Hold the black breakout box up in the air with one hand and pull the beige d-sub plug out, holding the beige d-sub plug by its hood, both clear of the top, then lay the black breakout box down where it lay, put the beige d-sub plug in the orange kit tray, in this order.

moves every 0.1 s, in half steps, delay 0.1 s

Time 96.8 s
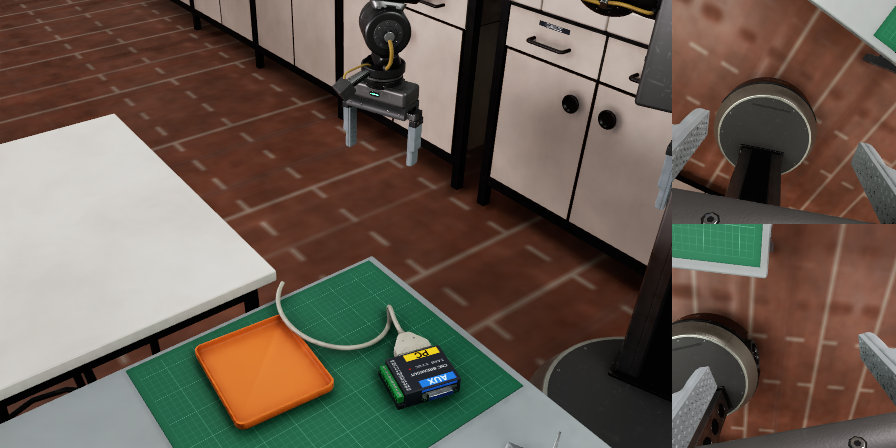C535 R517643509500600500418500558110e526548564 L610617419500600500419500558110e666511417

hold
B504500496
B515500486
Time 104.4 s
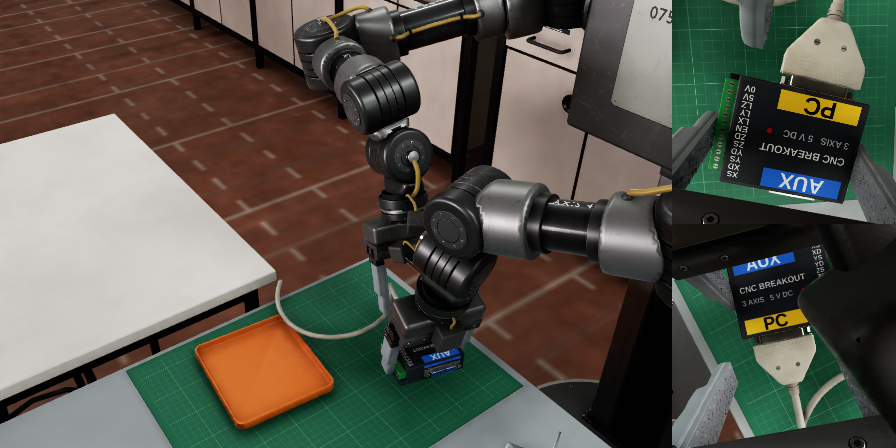C535 R525663436511594468406499466076e496600514 L527673421491597524594500534094e580589369

hold
hold
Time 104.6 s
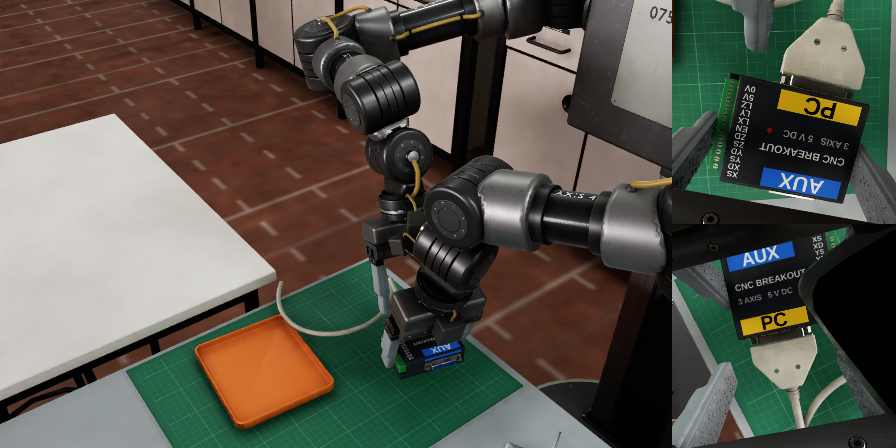C535 R525664436511594468406499466076e496600514 L527671420491597524594500534094e580587369

hold
R503514495e500498496
R505530489e500498493
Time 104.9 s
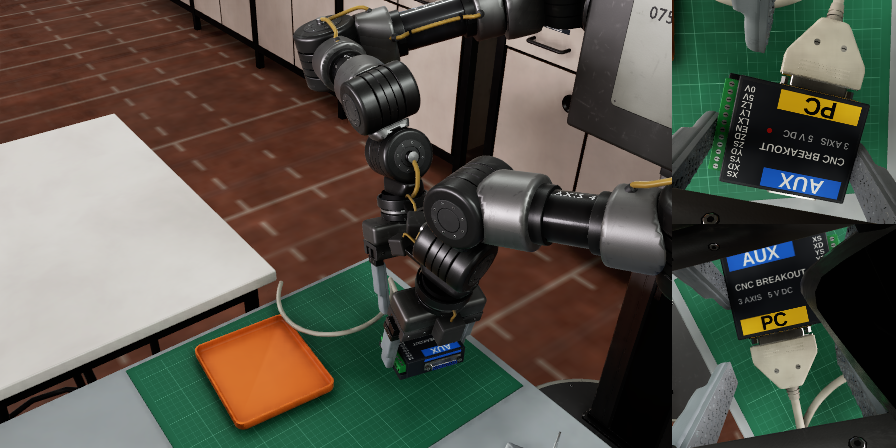C535 R525664436511594468406499466076e496600514 L527671420491597524594500534094e580587369

R505530489e500496488
R502522492500500500467e500498493
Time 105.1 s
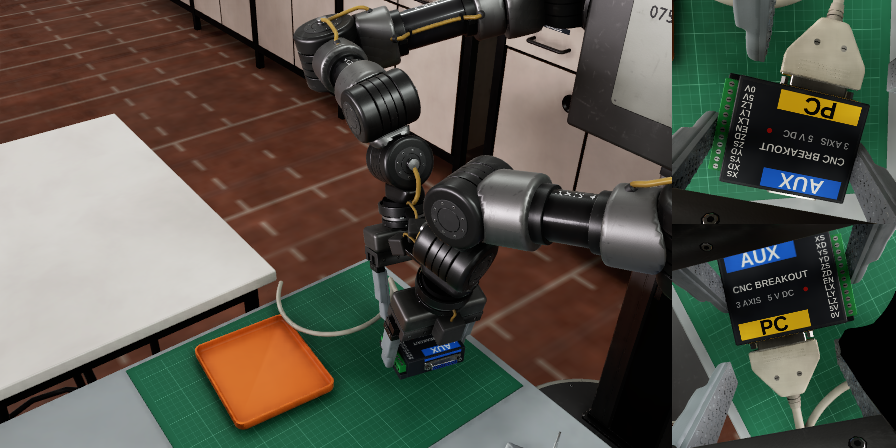C535 R525666435511594468406500466076e496600513 L527671421491597524594500534094e580587369

R502512497
R503506499
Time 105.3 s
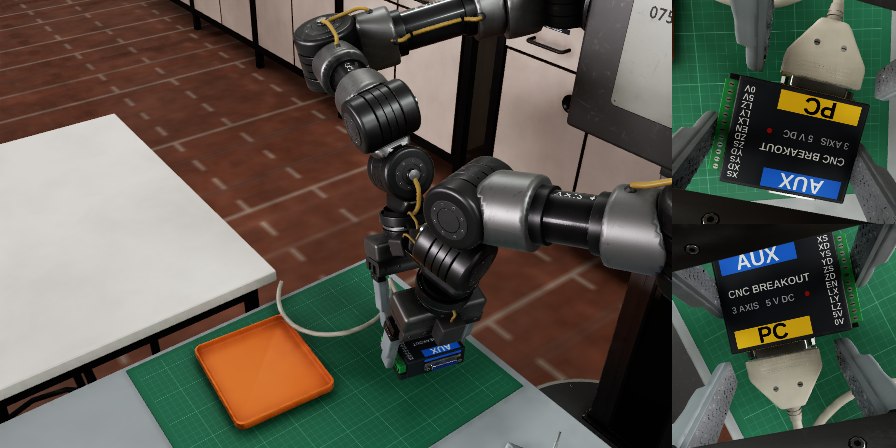C535 R526669434511594468406499465075e496599512 L527671420491597524594500534094e580587369

hold
hold
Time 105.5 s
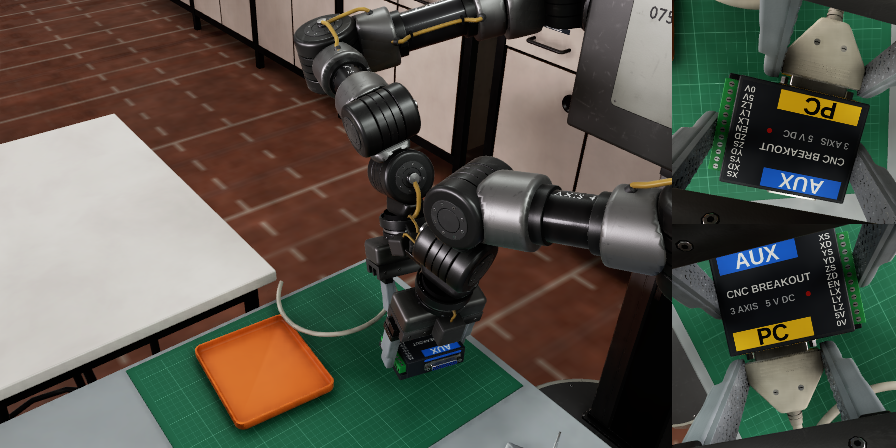C535 R526670434511594468406499465054e496600512 L527671420491597524594500534094e580587369

hold
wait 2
R498500508500498500500
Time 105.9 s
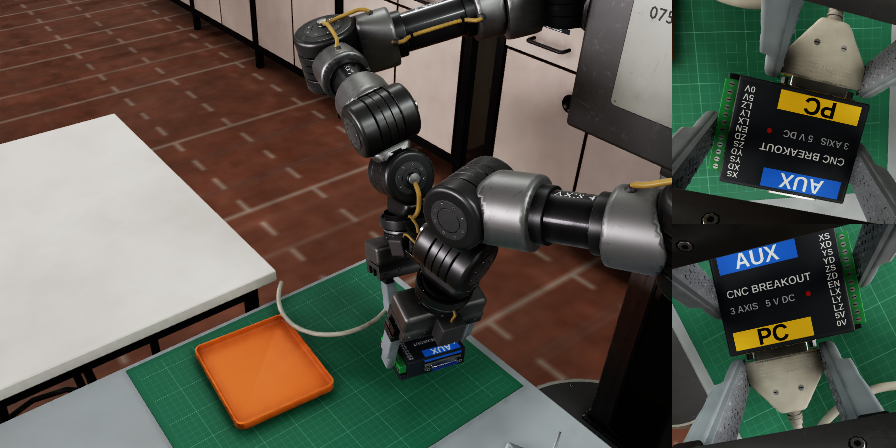C535 R526670434511594468406500466053e496600512 L527671420491597524594500534094e580587369

R494500513500494500500
R494502517500492500500
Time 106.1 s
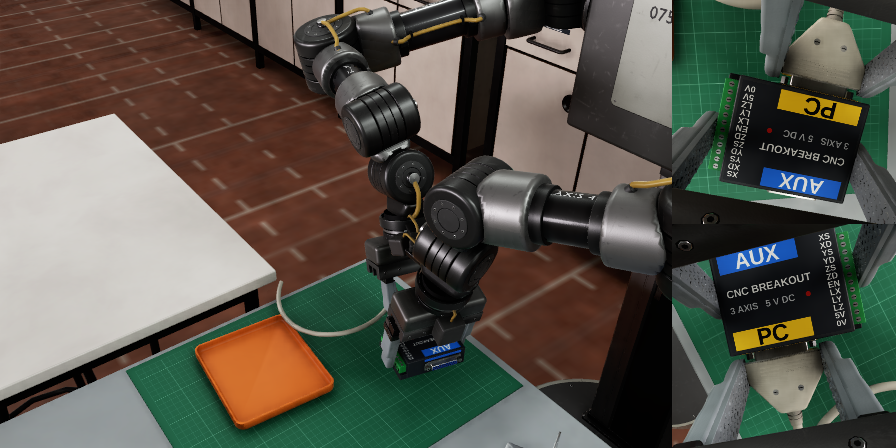C535 R526670434511594468406499465053e496600513 L527671421491597524594500535094e580587369

R493502519503494499500
R493502519504500500500
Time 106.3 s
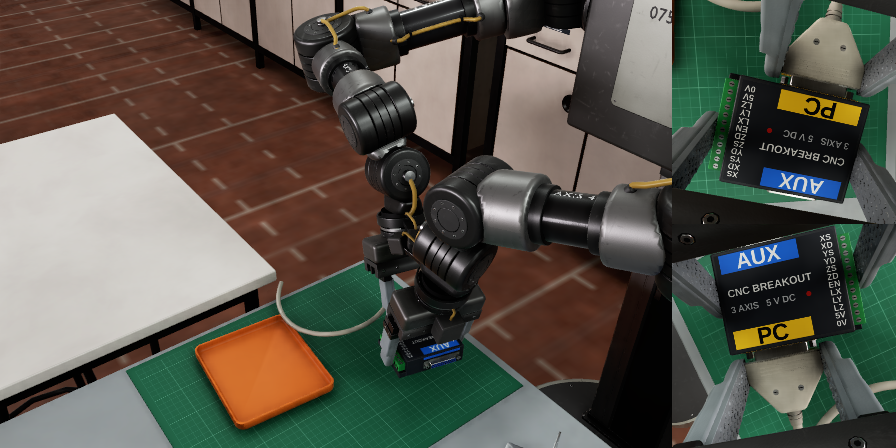C535 R525670435513593467407499463053e496600514 L526671422491596525594500535094e580587369

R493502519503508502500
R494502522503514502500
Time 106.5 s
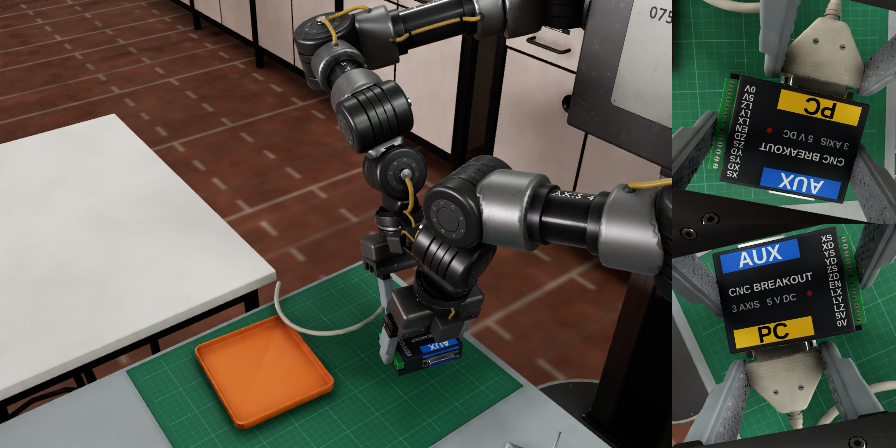C535 R525670436514593466407500462053e496600516 L526671422491596526594500535094e580588369

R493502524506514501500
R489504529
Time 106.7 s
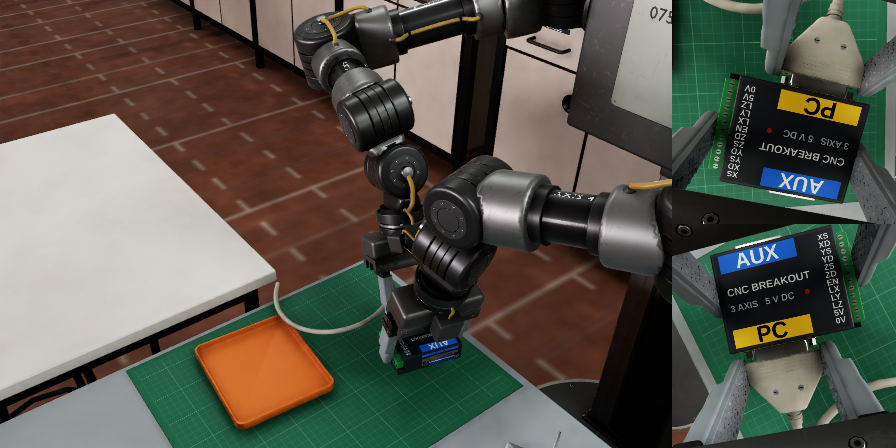C535 R525670436512593465406500467053e496600517 L526671423490596526594500535094e580588369

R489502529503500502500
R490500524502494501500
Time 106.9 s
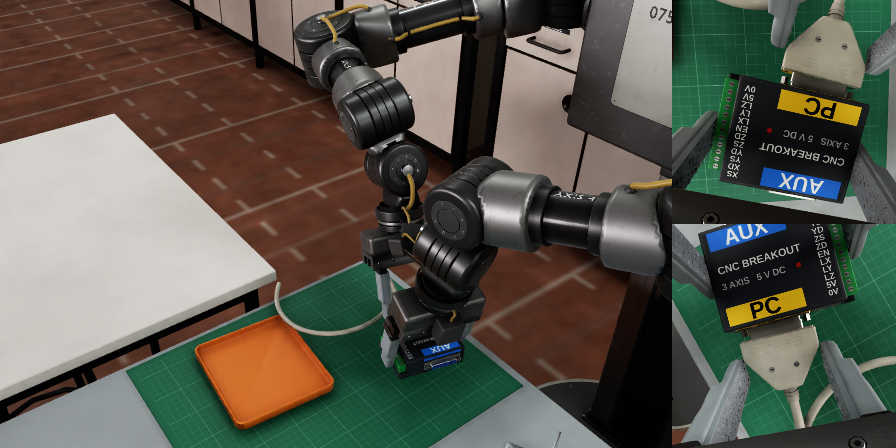C535 R524670439511594467405500470055e496600519 L527671421491597524594500535094e580587369

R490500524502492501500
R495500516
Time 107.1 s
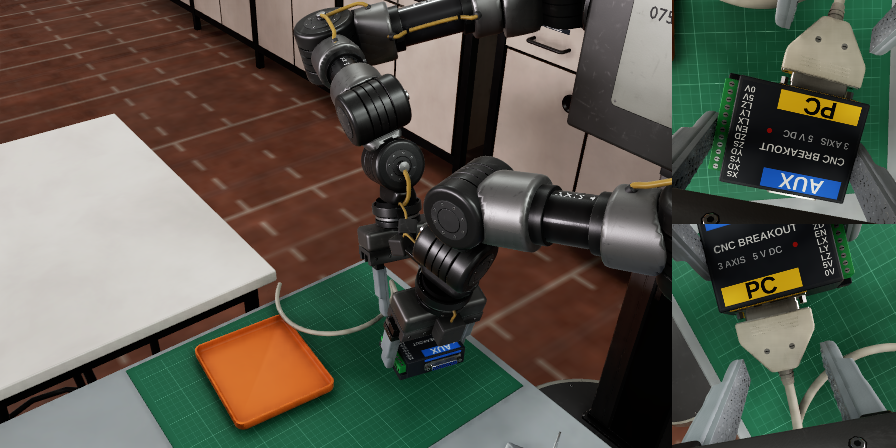C535 R523670442511594467405500468051e496600521 L527671420491597524594500534094e580587369

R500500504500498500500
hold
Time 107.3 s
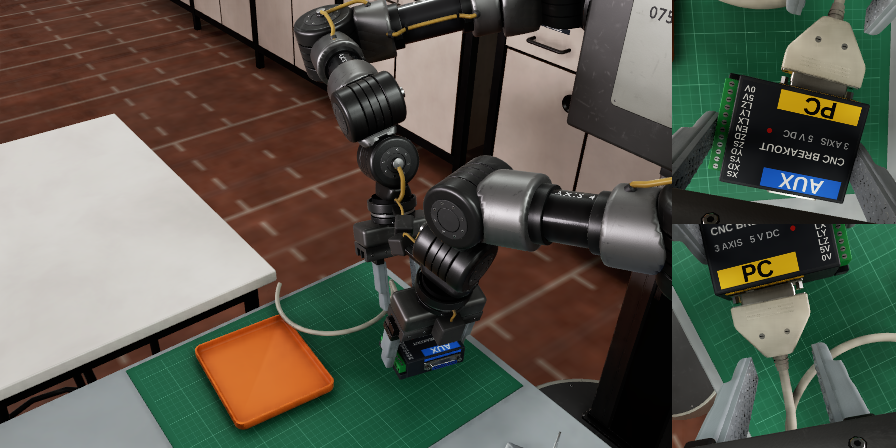C535 R522670444511594468406500466043e496599523 L527671421491597524594500534094e580587369

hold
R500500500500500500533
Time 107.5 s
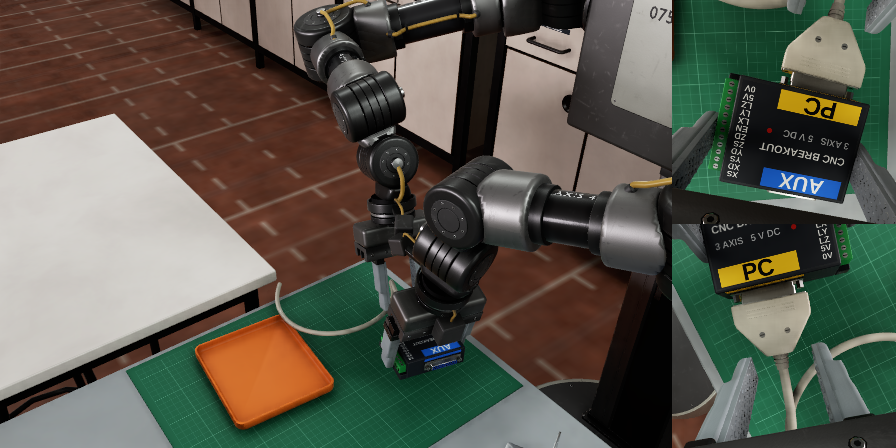C535 R522670444512594468406500466043e496599523 L527671420491597524594500534094e580587369

hold
hold
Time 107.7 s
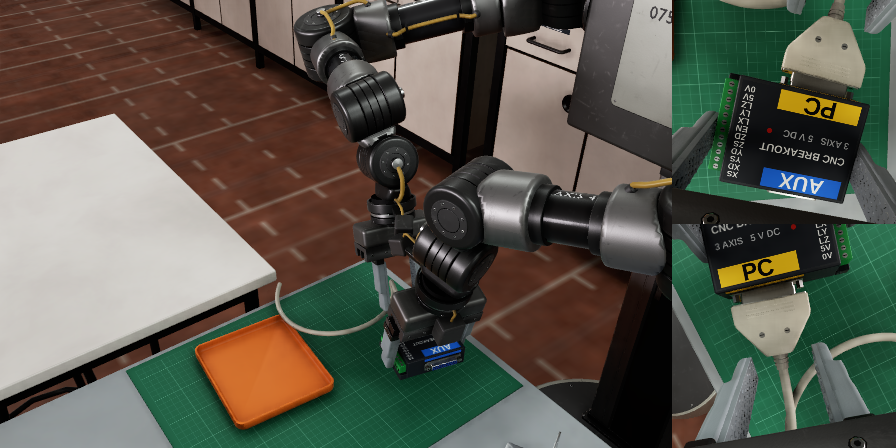C535 R522670444512594468406500466045e496599523 L527671420491597524594500534094e580587369

hold
hold
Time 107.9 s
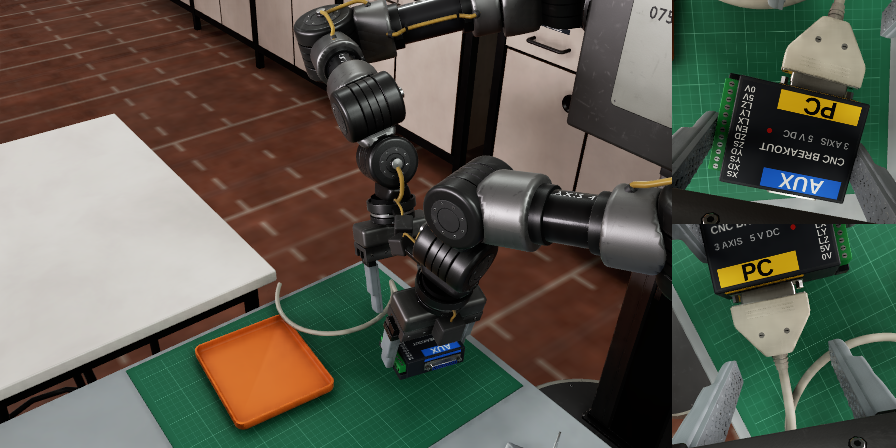C535 R522670444512594468406500466074e496599523 L527671421491597524594500534094e580587369

hold
R501500498
R507500485
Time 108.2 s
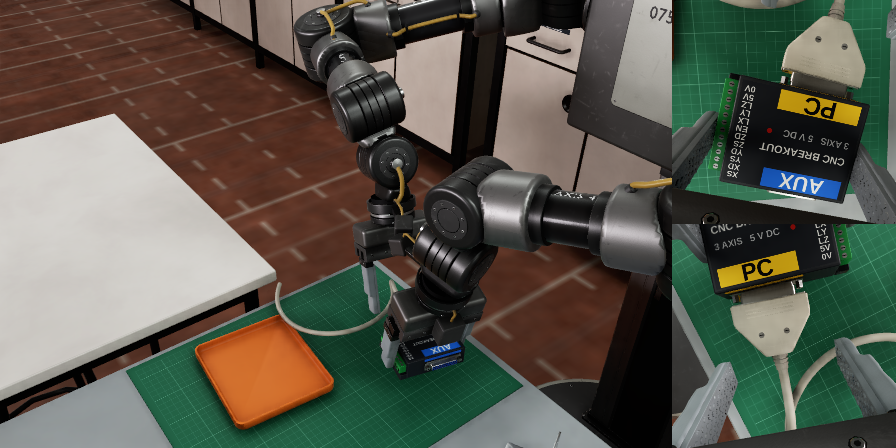C535 R522670444512594468406500466076e496599523 L527671420491597524594500534094e580587369

R511500471
R512500465
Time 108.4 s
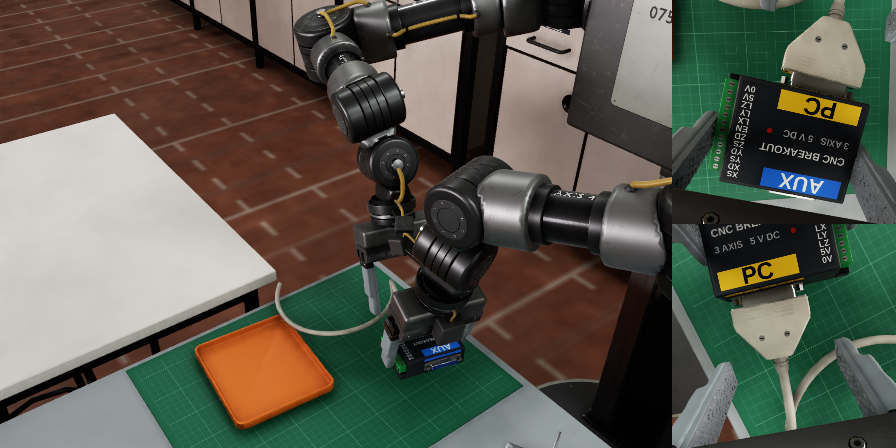C535 R522670443512594468406500466076e496600522 L527671421491597524594500534094e580587369

R513502463
R512502470
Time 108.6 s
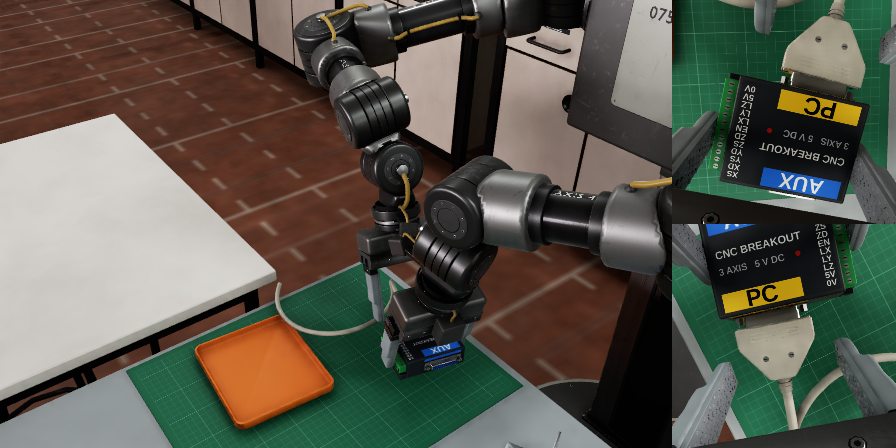C535 R524670439512594468406500466076e496600518 L527671420491597524594500534094e580587369

R508500479
R504498490
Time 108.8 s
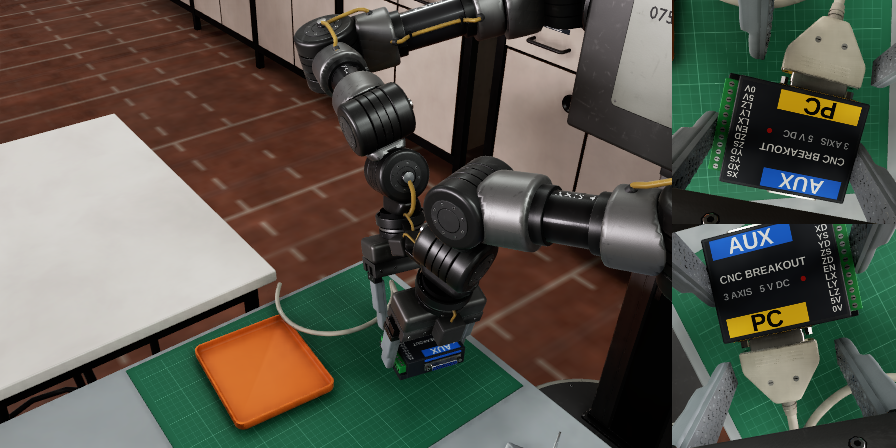C535 R525671435512594468406500465076e496601514 L527671420491597524594500534094e580587369

hold
hold
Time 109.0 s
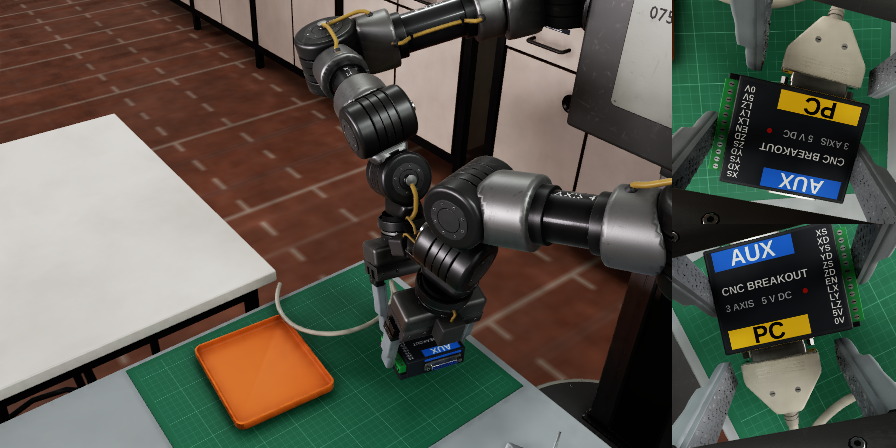C535 R525671434512594468406500466076e497601512 L527671420491597524594500534094e580587369

R500500500500500500467
hold
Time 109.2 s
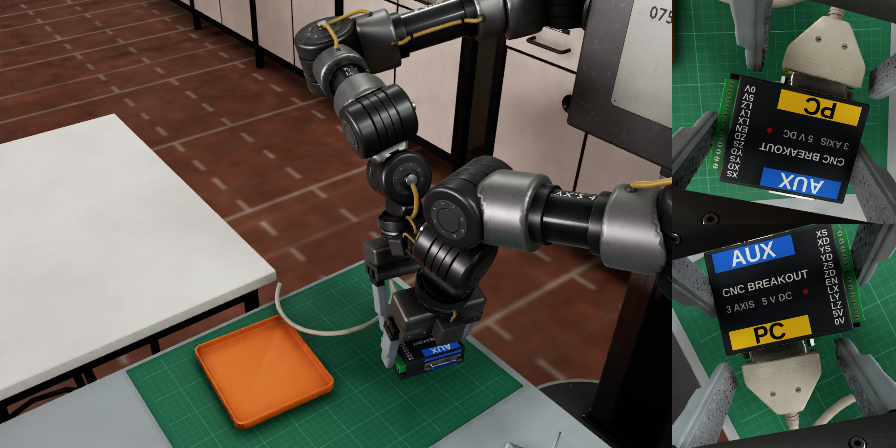C535 R525671434512594468406500466076e497601512 L527671421491597524594500534094e580587369

hold
hold
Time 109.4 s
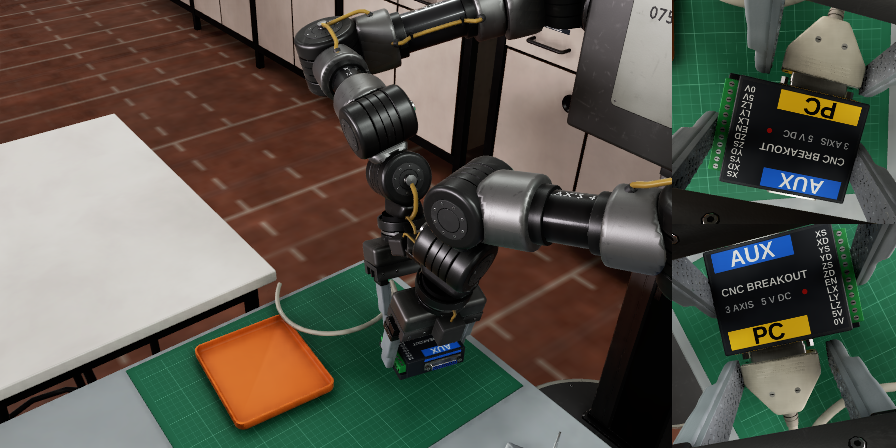C535 R525671434512594468406500465056e497601512 L527671420491597524594500535094e580587369

hold
hold
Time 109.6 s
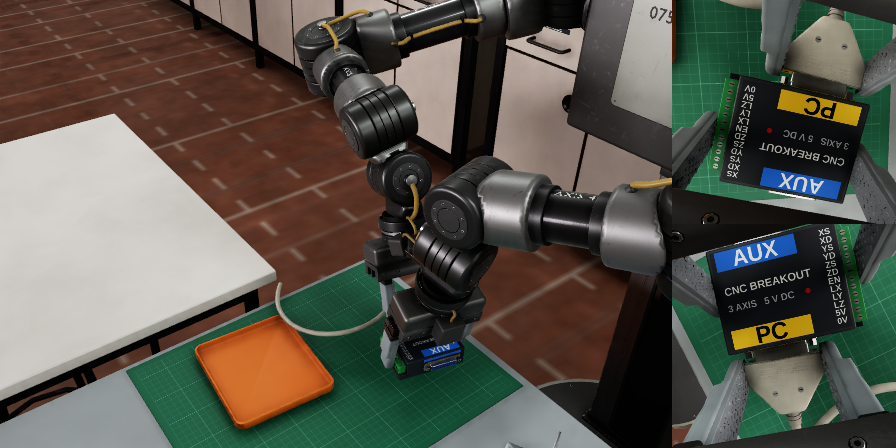C535 R525671434512594468406500465053e497601512 L527671420491597524594500535094e580587369

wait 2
R498500508500498500500
R494500513500494500500
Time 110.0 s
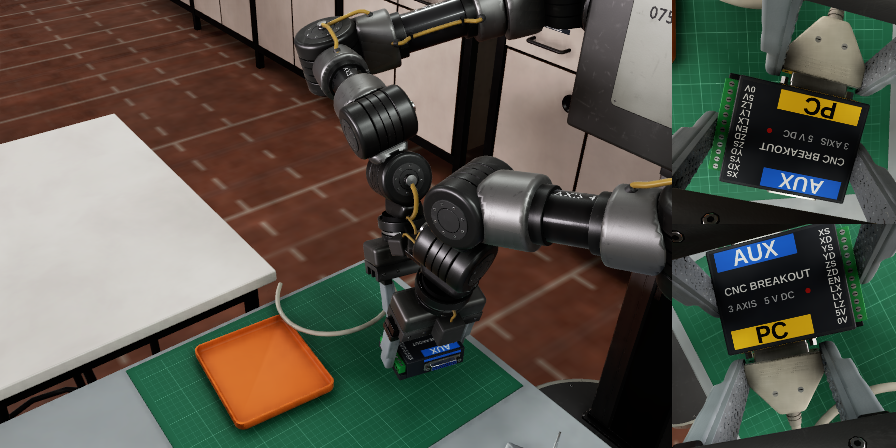C535 R525671434512594468406500465053e497601512 L527671420491597524594500535094e580587369

R492500516500492500500
R491500518502494501500
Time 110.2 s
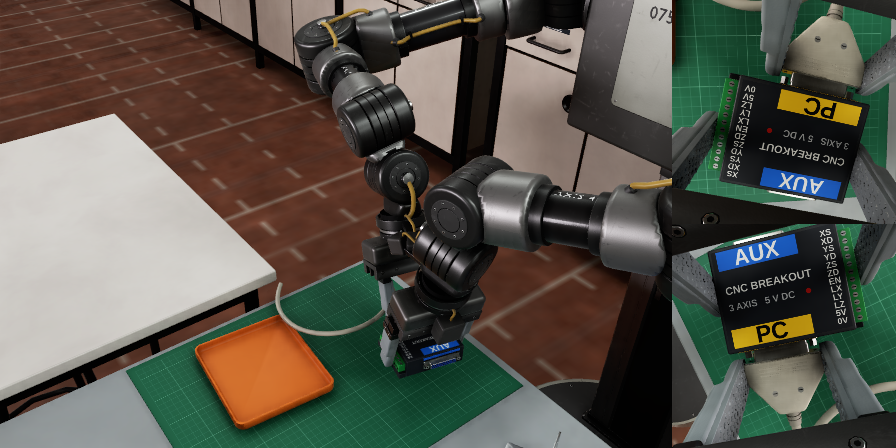C535 R525671435513594467407500463053e496601514 L526671421491596525593500536094e580587369

R492502521503502502500
R492502521503510502500
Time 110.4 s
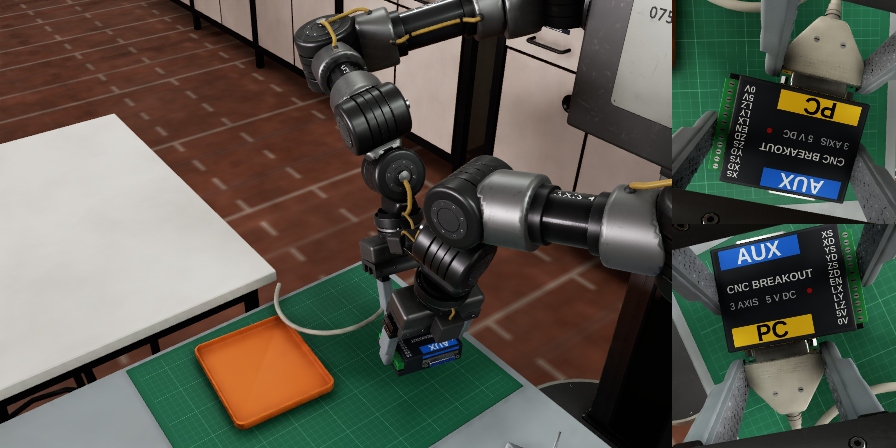C535 R525670436514593467408500462053e496601515 L526671422490596526593500536094e580588369

R492502521503514502500
R491502523506514501500
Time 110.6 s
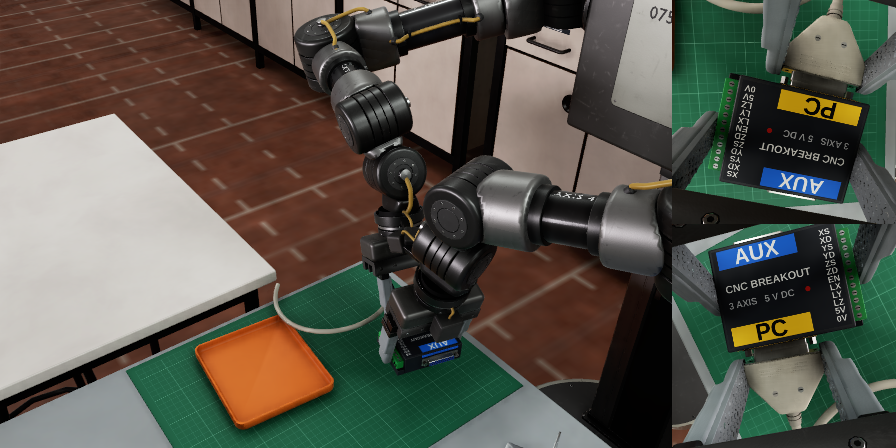C535 R524671437512593467406500466053e496601517 L526671422491596525594500535094e580588369

R495498516502506501500
R493500519500498500500
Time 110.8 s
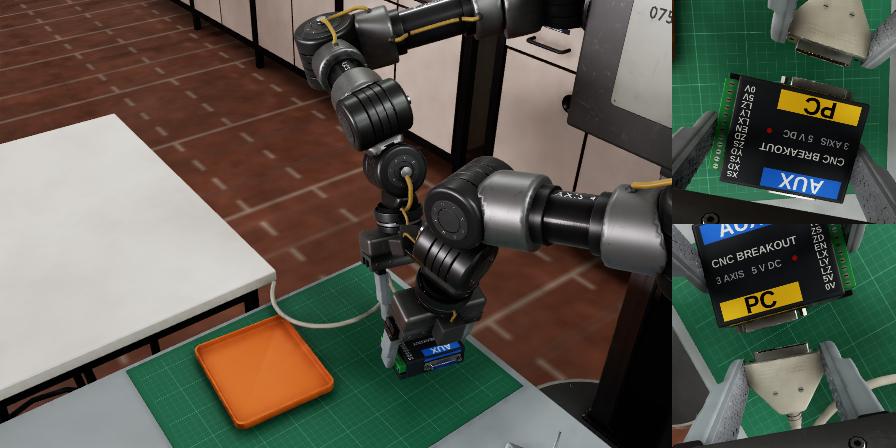C535 R524671439510594467405500470053e496601518 L527671420491597524594500534094e580587369

R493500524500494500500
R493498524500492500500
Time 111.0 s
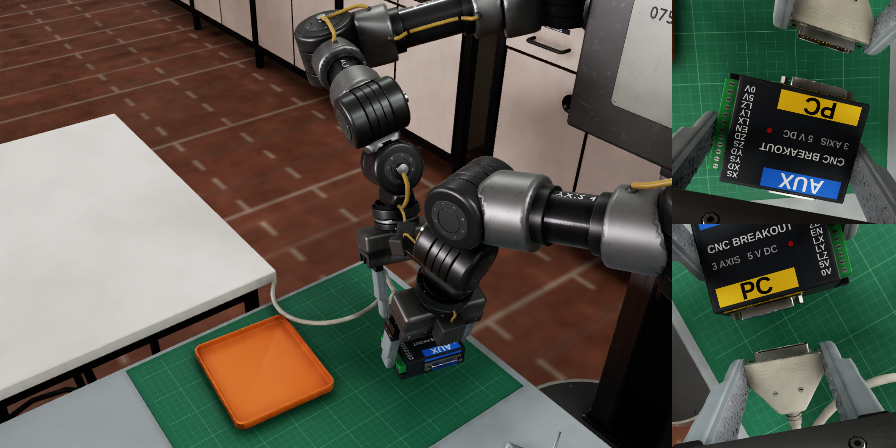C535 R523671441511594468405500469053e496601520 L527671420491597524594500534094e580587369

R495498516
R498500503500498500500
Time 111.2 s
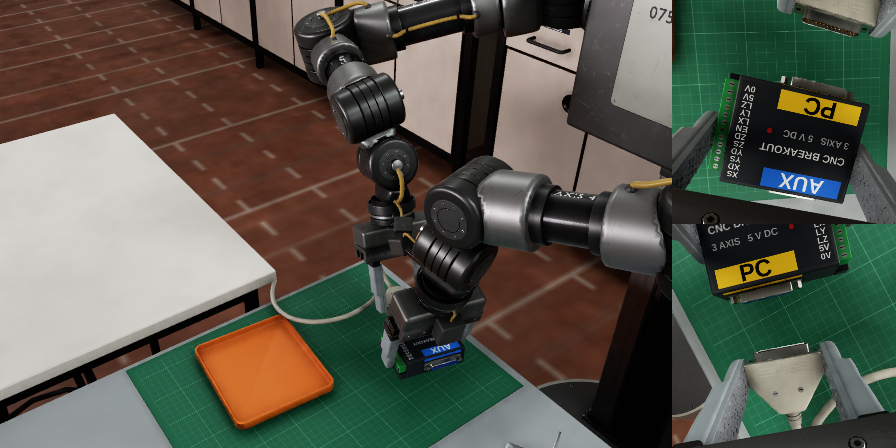C535 R522671444512594468406500466053e496600523 L527671421491597524594500534094e580587369

R500500500
hold
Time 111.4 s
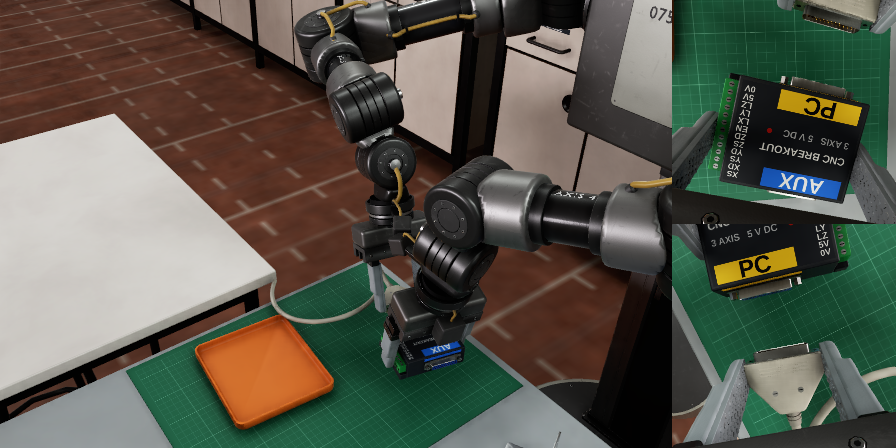C535 R522671444512594468406500465053e496600524 L527671421491597524594500534094e580587369

R500498500 L500502500
R500488500 L502520501
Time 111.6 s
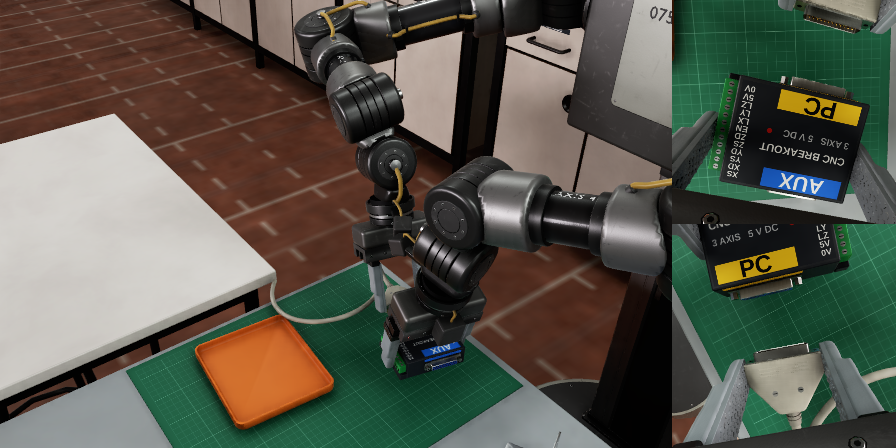C535 R522671444512594468406500465053e496600524 L527671420491597524594500534094e580587369

R500476500 L503540499
R500466500 L501550498500500500500
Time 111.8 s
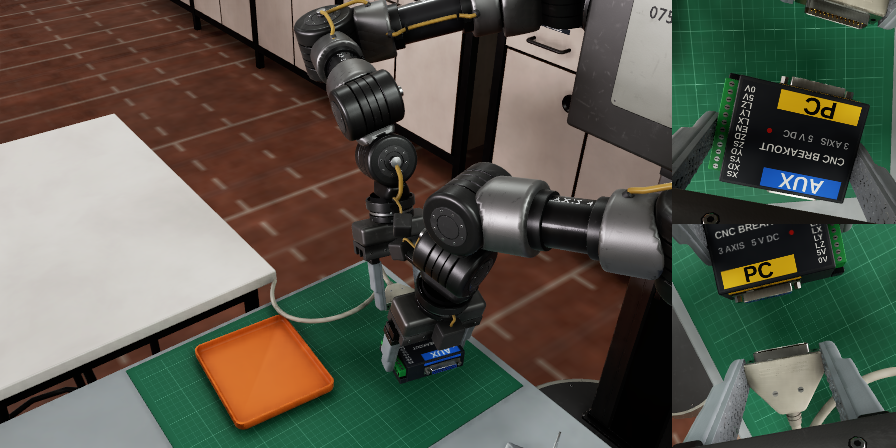C535 R522669444512594468406500466053e496600524 L527674421491597524594500534094e580589369

R500458500e490456496 L501552498
R502456501e489444498 L501538498
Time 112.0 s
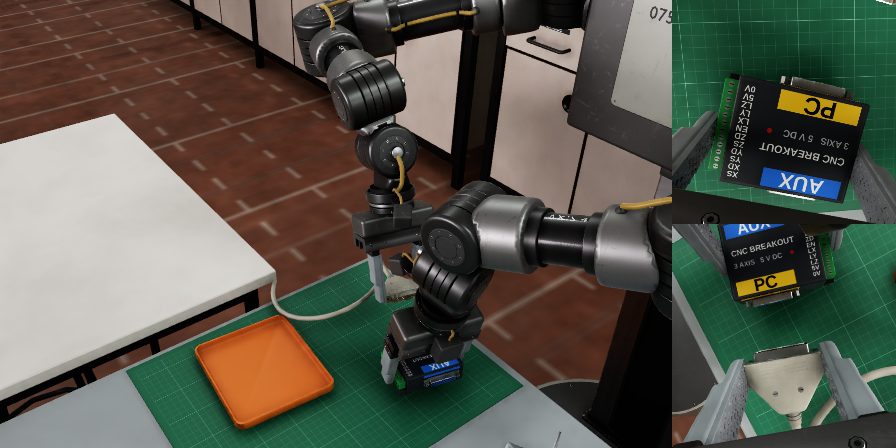C535 R522665444512594468406500466053e495598524 L527680420492597524594499534094e580592370

R502456501e493454496 L503526499
R502462501e496464495 L502514501500500500500
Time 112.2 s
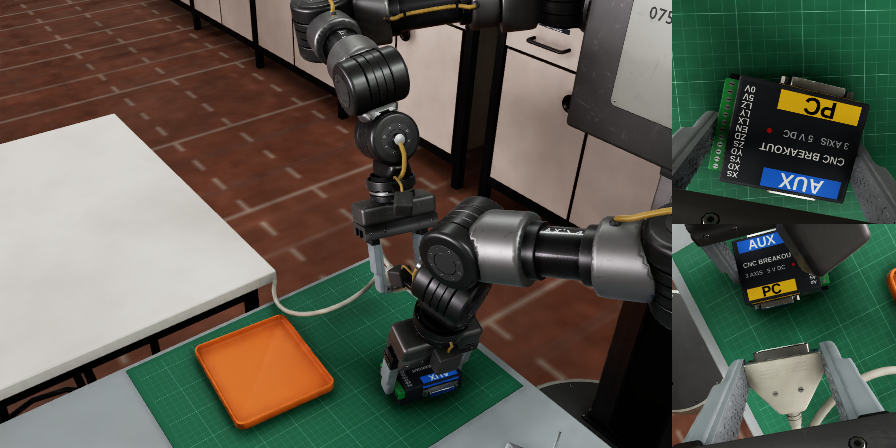C535 R522660444512594468406500466053e494591523 L527684420492597524594500534094e580595371

R500472500e497470498 L502510501
R500484500
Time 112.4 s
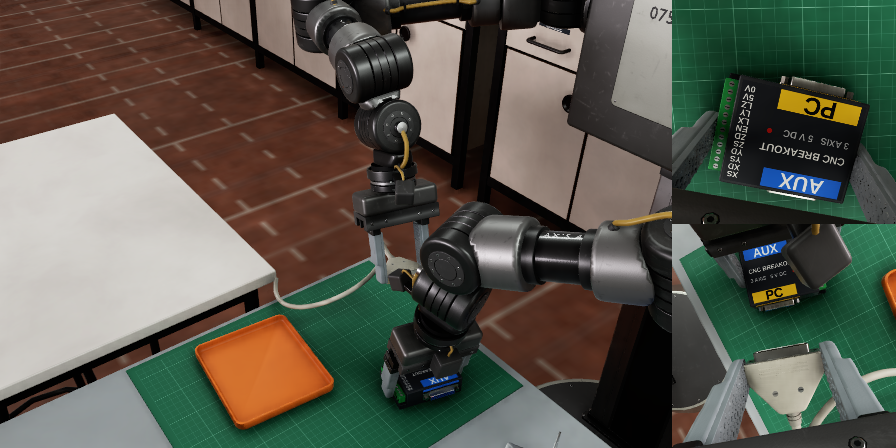C535 R522657444512594468406500466053e494588523 L527686420492597524594499534094e580597371

hold
hold
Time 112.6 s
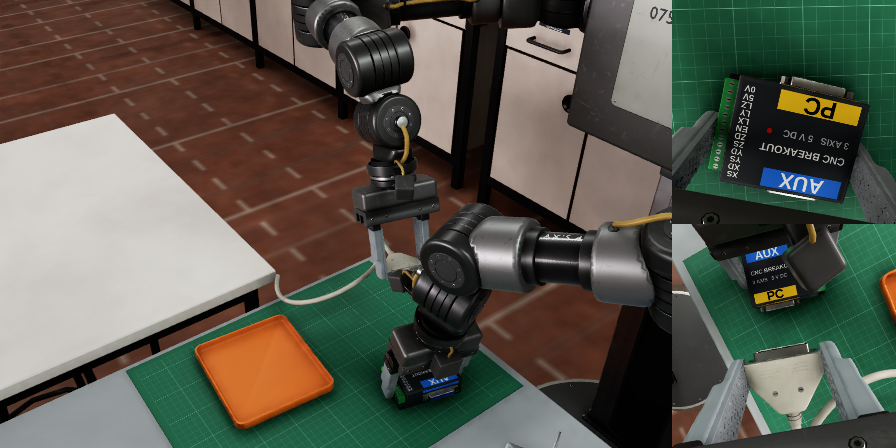C535 R522655444512594468406500466053e494585523 L527686420491597524594500534094e580597371

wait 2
R489484491 L500502500500500500516
R474470482
